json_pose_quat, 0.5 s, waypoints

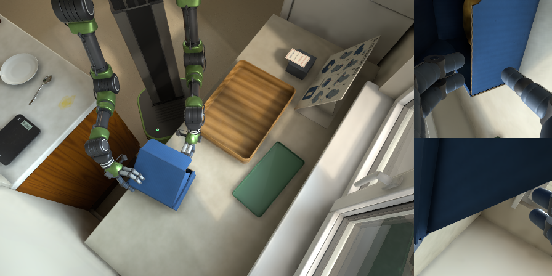R 697 -225 911, 71 60 -37, -4 57 82, 96, tips 0 -57 145, 12 56 147, -12 56 146. L 648 21 885, 71 -50 -49, -34 37 -87, 37, tips 0 28 145, 12 -27 147, -12 -26 146. Base. Camera 1046 45 2120, -36 8 -93, 28 96 -3
{"right": {"position": [0.697, -0.225, 0.911], "rotation": [0.352, 0.162, 0.812, 0.437], "gripper": 0.096, "thumb": [0.000, -0.057, 0.145], "index": [0.012, 0.056, 0.147], "middle": [-0.012, 0.056, 0.146]}, "left": {"position": [0.648, 0.021, 0.885], "rotation": [0.256, -0.357, 0.786, -0.435], "gripper": 0.037, "thumb": [0.000, 0.028, 0.145], "index": [0.012, -0.027, 0.147], "middle": [-0.012, -0.026, 0.146]}, "base": [0.000, 0.000, 0.000]}

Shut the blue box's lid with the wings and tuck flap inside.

{"right": {"index": [0.012, 0.057, 0.146]}, "left": {"position": [0.607, 0.061, 0.913], "rotation": [0.259, -0.356, 0.781, -0.442], "gripper": 0.039, "thumb": [0.000, 0.029, 0.145], "index": [0.012, -0.026, 0.147], "middle": [-0.012, -0.027, 0.146]}}
